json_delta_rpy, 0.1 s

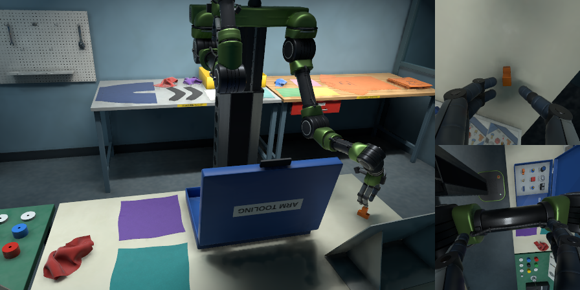R 264 -215 668, 0 0 -100, 100 0 0, 126, tips 0 -75 146, 12 74 147, -12 74 147. L 606 366 82, 0 0 -100, -40 92 0, 36, tips 0 27 146, 12 -26 146, -12 -26 147. Base. Camera 1546 -503 864, -87 21 -44, 21 98 3

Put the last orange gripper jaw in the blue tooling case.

{"left": {"position": {"x": 0.4, "y": 0.1, "z": -5.9}, "rotation": {"roll": 0.0, "pitch": 0.0, "yaw": 1.9}, "grip": 0.28}}
